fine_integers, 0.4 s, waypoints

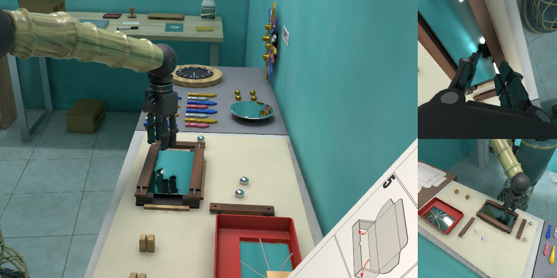R 728 48 111, 0 0 -100, -74 67 0, 44. Base. Camera 866 -1093 694, 0 89 -45, 100 2 3
72841,4844,11124,12760,-28692,59,4364,0,0,0

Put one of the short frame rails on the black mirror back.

75836,15084,10895,4449,-31190,40,4366,-5,1,3
